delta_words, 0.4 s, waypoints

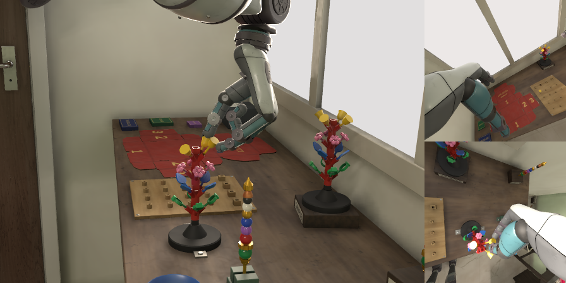R 18 255 925, -67 74 1, 64 59 -49, 6, tips 22 38 153, 24 73 155, 9 56 78. L -212 -73 1424, 0 100 0, -97 0 -24, 119, tips 22 14 152, 30 -130 154, 6 -130 154. Camera 463, 1 27 96, 100 -2 0

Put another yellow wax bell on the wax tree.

R left 3 down 5 away 1 close 6t503513497i502489497m500500500 L right 0
